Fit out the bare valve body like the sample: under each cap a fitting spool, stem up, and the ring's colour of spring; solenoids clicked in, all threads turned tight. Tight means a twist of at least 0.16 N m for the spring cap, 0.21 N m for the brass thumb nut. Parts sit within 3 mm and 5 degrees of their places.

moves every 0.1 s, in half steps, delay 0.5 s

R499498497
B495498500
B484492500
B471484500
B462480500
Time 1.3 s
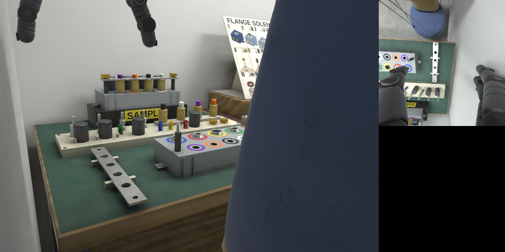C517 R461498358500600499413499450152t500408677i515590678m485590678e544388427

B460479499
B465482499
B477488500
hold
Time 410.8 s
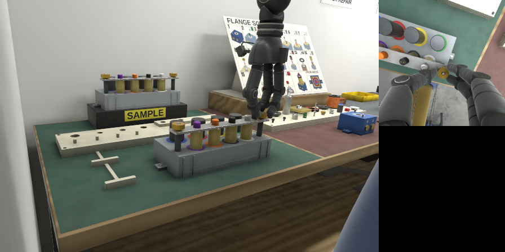C517 R547540415500600499574500568019t500479676i515519678m485521679e638406448

R499496497500580500500t500522490i500483493m500480492e509508505
R499496497500590500500t500524488i500481492m500478491
R499496497500592500500e508510506
R499496497500594500500
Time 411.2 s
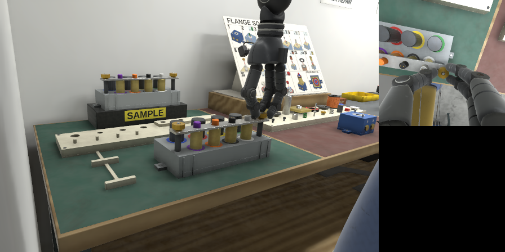C517 R547540415500600500582500558016t500481676i515517678m485520678e639406448

R499496497500594500500e508510506
R499496497500592500500
R500496496500592500500e509510505
R498496495500592500500
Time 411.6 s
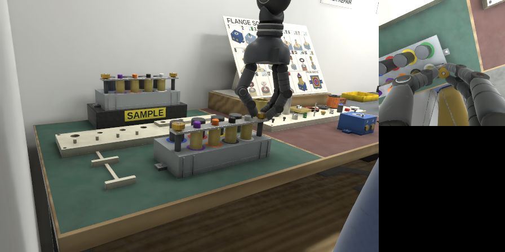C517 R547540416500600500600500502013t500482675i515517677m485519678e639408449

R498496495500592500500e509510505
R498496495500592500500
R498496495500592500500e509508505
R498496495500592500500
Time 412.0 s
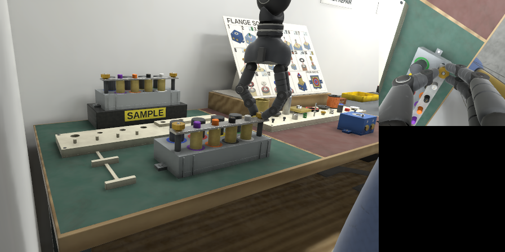C517 R547540416500600499577499436013t500482675i515517677m485519678e640409450

R498496495500594500500e509510505
R497496496500592500500
R496496495502592501500e506510505
R496496495502592501500
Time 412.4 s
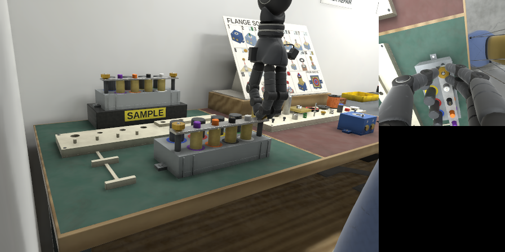C517 R548540417500600499517499401013t500482675i515516677m485518677e641411451

R496496495500582500500e506510505
R495496497499560502500
R495496497500544500500
R496496498500538500500e506502501
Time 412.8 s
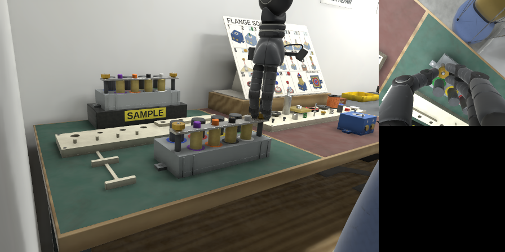C517 R548540416500600499449500414013t500482675i515516677m485518677e641412451

R496496498500536500500
R496496498502536501500
R496496498502538501500
R496496498500538500500t500525488m500481492
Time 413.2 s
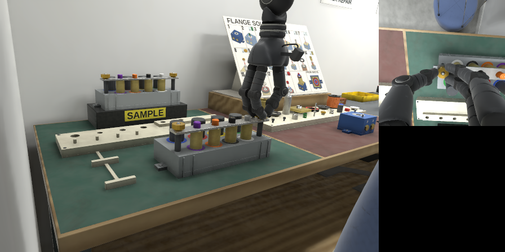C517 R548540416500600499412500453013t500481675i515516677m485518677e641414452

R496496500500538500500e508502502
R496496500501538503500
R496496498502538501500
R496496500500536500500
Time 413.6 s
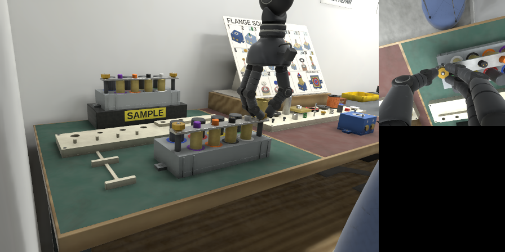C517 R548540416500600500402500479013t500481675i515516677m485518677e641414452

R496496500500536500500
R496494500502538501500e506504501
R496496500502534501500
R496496500500524500500
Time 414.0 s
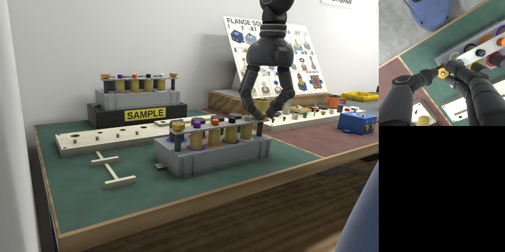C517 R548540415500600499400500508013t500481675i515516677m485518677e641414452

R496496500500518500500
R499498497502494501500
hold
R499498497500496500500
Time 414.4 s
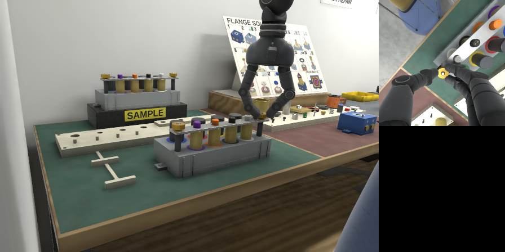C517 R548540415500600500406501535013t500481675i515515677m485518677e641415453

hold
hold
R499500497500506500500
R499502497500510500500
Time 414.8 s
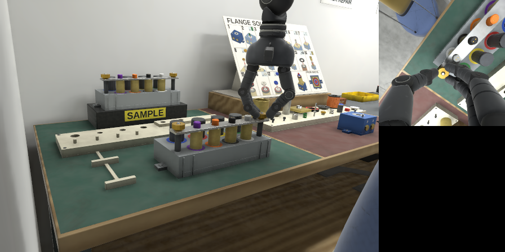C517 R548540415500600500407500537013t500481675i515515677m485518677e641415453

R499502497500512500500
R499502497500512500500
hold
hold
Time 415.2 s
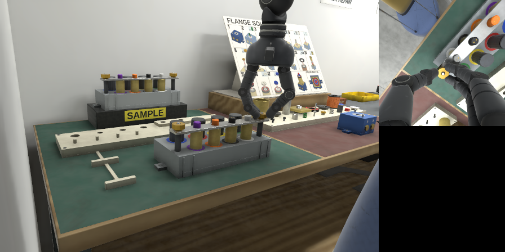C517 R548540415500600499407501538013t500481675i515515677m485518677e641415453

R499498497500500500500
hold
hold
hold
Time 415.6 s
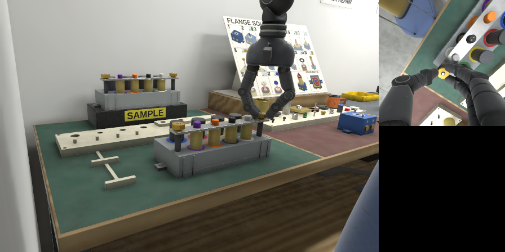C517 R548540415500600499410500544013t500481675i515515677m485518677e641416453

Rt500522491i500485494m500483494
Rt500509497i500494498m500493498
R499500497501504498500t500499500i500501500m500501500
R498502499t500498500i500502500m500502500
Rt500497500i500503500m500503500
Rt500498500i500504500m500503500
hold
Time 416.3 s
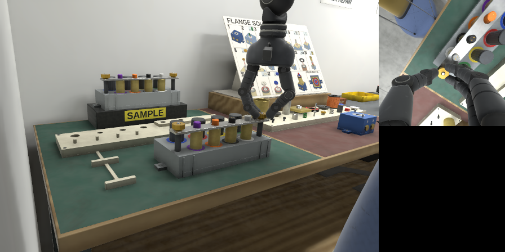C517 R548540415500600499410500544013t500481675i515515677m485518678e642416453

Ri500504501
R499498497i500504501
R499484497t500501499i500504501
R499466497i500504501
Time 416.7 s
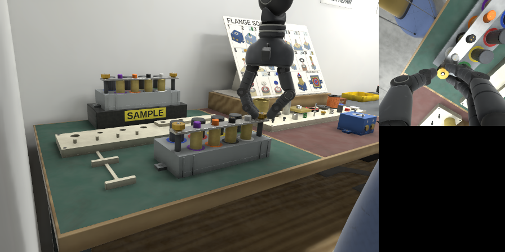C517 R548540415501600500411501545018t500478676i515516677m485521678e641416453

R500446496t500500499i500503501
R500428496t500498501m500501500e530464477
R499422497t500497501e527460474
R499426497i500501500e526466475
R499440497t500498501i500501500m500501500e521474481
